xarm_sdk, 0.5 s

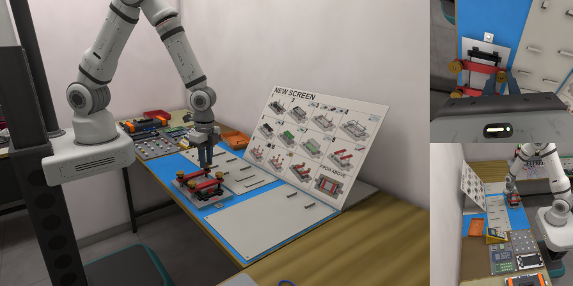R 342 -319 892, 0 0 -100, 95 31 0, 24. Base. Camera -90 -1068 1305, 49 79 -37, 84 -54 -3
arm.set_servo_cartesian([342.3, -319.0, 892.4, -179.9, -0.1, 108.2])
arm.set_gripper_position(185)
base.move(0.0, 0.0, 0.0)

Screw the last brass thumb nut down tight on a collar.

arm.set_servo_cartesian([342.3, -320.0, 892.1, -179.8, -0.1, 41.5])
arm.set_gripper_position(125)
base.move(0.1, 0.0, 0.0)
